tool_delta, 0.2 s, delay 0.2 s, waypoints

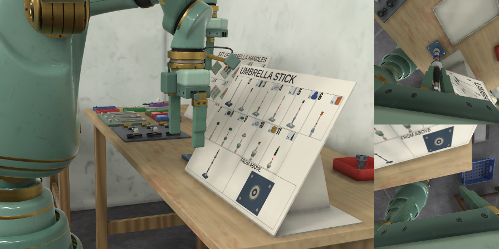R 0 191 879, 0 100 0, 36 0 -93, 110. L 44 95 1268, 0 100 -1, 89 0 -46, 17. Base. Camera 353, 0 19 98, 100 -1 0

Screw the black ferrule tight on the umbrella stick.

R500500500 L500500499500501605492 B500500501
